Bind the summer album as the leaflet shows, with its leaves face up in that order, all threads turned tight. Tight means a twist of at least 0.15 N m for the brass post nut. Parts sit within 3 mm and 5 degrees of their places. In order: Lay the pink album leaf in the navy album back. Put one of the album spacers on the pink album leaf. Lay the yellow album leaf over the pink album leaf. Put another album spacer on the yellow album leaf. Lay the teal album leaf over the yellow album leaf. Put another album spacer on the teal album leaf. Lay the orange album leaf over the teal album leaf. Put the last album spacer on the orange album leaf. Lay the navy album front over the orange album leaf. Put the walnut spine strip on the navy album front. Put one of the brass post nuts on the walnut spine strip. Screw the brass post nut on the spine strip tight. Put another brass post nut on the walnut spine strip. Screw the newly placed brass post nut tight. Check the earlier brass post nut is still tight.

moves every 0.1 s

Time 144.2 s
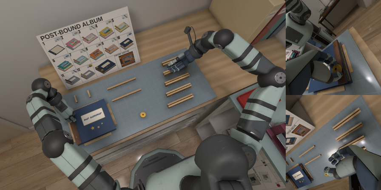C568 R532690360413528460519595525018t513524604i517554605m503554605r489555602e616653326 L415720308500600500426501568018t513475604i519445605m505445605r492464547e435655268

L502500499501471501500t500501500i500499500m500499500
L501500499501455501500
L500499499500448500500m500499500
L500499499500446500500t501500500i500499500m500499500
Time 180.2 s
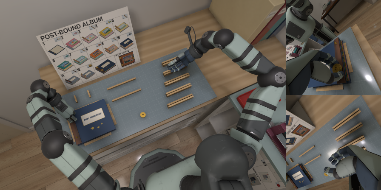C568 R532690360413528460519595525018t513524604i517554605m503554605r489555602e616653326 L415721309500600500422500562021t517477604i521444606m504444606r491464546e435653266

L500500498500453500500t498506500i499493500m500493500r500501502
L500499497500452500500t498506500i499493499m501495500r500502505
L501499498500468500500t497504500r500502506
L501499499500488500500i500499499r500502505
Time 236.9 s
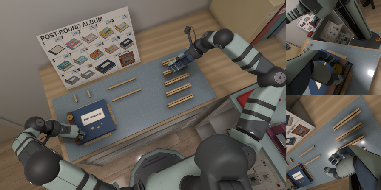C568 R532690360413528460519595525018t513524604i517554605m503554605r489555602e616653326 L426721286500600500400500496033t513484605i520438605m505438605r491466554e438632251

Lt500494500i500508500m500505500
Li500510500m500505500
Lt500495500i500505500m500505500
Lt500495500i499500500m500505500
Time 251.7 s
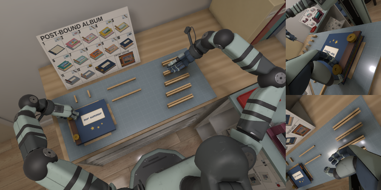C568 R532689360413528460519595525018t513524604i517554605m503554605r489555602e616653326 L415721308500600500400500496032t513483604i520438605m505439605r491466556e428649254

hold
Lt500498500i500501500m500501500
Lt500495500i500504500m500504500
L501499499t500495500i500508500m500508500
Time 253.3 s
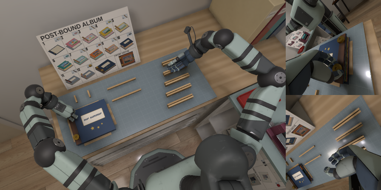C568 R532690360413528460519595525018t513524604i517554605m503554605r489555602e616653326 L415721309500600500409500542015t519474604i520445605m503448604r491466551e430657263

L501499499500520500500t494474488m501511495
L501499499500520500500t492476489r500499498
L501499499501519500500t490477490i497515495m501510496r500499498e509502511
L501498499501512501500t489478490i497512496
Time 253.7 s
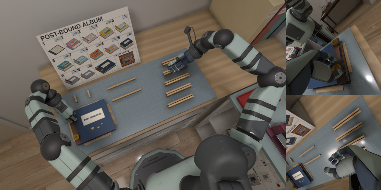C568 R531690360413528460519595525018t513524604i517554605m503554605r489555602e616653326 L415721308501600500425501567013t521473603i521447605m503447604r491465549e433658267

L502498500500504501500t488479491r500499498
hold
Lt486480491r500499499
Lt491484494i498509497m501509496
Lt496495499i499503499m501503499
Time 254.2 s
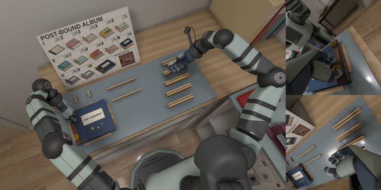C568 R531690360413528460519595525018t513524604i517554605m503554605r489555602e616653326 L415721308500600500428500569013t521473603i521447605m503447605r491464547e434658268

Lt500501500i500499500m500499500r500501501
hold
L501499499m500499500
Lt499500500i500500499m500499500
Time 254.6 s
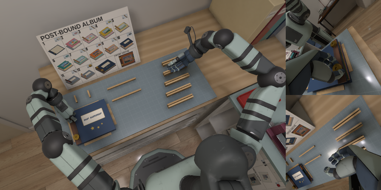C568 R532690360413528460519595525018t513524604i517554605m503554605r489555602e616653326 L415721309500600500428500569018t522475604i521444605m503445605r491465548e434658268

Lt499502500i500498500m500497500
Lt496508500i499493500m500493500r500500502
Lt492511500i499490500m501491499r500501505
Lt492509500i499493500m502494500
Lt495504500i500498500r500501505
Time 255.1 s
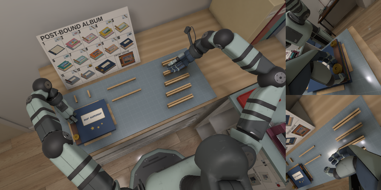C568 R532690360413528460519595525018t513524604i517554605m503554605r489555602e616653326 L416721309500600500428500569036t516484604i520435605m504436605r491466552e434658268

Lt497501501
hold
Lr500500501
Lr500500501
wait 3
L501499499
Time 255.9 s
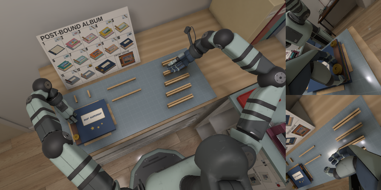C568 R532690360413528460519595525018t513524604i517554605m503554605r489555602e616653326 L415721309500600500428500569037t513485605i520436605m505436605r491466555e434658268

L501496499
L501492498
L501485495500498500500
L501477492500496500500e501483492
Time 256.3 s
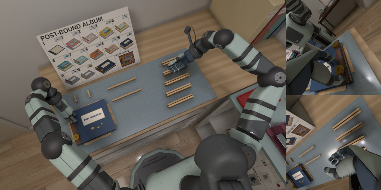C568 R532690360413528460519595525018t513524604i517554605m503554605r489555602e616653326 L416718308500600500427500568037t513485605i520436605m505436605r491466555e434655267

L503472485500492500500e500473484
L505469477500488500500
L506470470501484500500
L506473466501481500500
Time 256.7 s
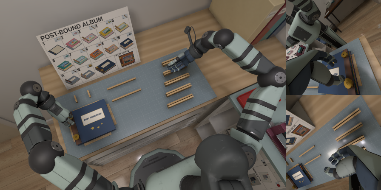C568 R532690360413528460519595525018t513524604i517554605m503554605r489555602e616653326 L417707301500600500418500557037t513485605i520436605m505436605r491466555e434641255

L506475467500481500500
L506477470500483500500
L505483478500487500500
L503489486499492500500
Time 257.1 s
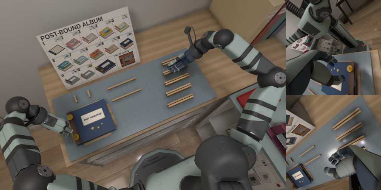C568 R532689360413528460519595525018t513524604i517554605m503554605r489555602e616653326 L420695287499600501405499531037t513485605i520436605m505436605r491466555e436629240

L501495493499496500500
hold
hold
L501499499
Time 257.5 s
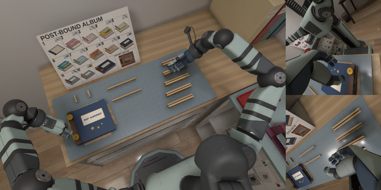C568 R531690360413528460519595525018t513524604i517554605m503554605r489555602e616653326 L420694286500600500404499528037t513485605i520436605m505436605r491466555e436628238

hold
hold
hold
hold
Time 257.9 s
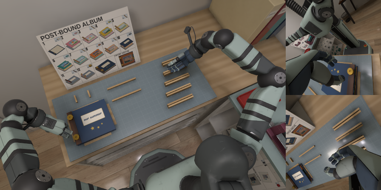C568 R532690360413528460519595525018t513524604i517554605m503554605r489555602e616653326 L420694285500600500404499528037t513485605i520436605m505436605r491466555e436628238

hold
hold
hold
hold
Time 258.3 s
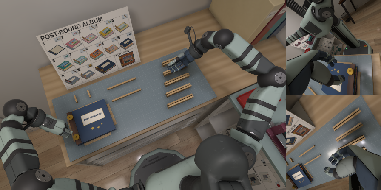C568 R532690360413528460519595525018t513524604i517554605m503554605r489555602e616653326 L420694286500600500404499528037t513485605i520436605m505436605r491466555e436628238

done
